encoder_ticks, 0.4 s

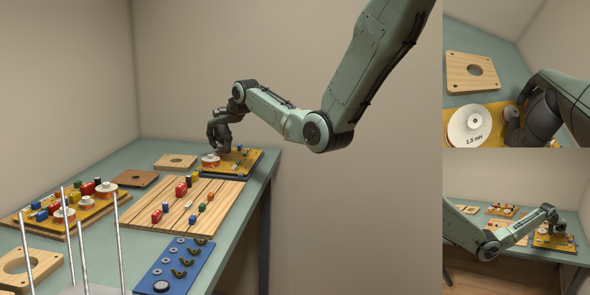R joints 34 23 81 -1 -63 2, 642 -367 46, 5 -4 -100, 81 -59 6, 16, tips 22 32 129, 23 81 131, 8 52 89, -13 48 79. Torso joints 669. Camera 57 906 503, 39 -87 -30, -91 -41 -1
2440,2307,2967,2034,1333,2066,16,22,32,129,23,81,131,8,52,89,-13,48,79,669

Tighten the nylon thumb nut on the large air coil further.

2475,2319,2980,2196,1282,1824,17,22,31,129,23,82,131,8,53,88,-14,48,80,669
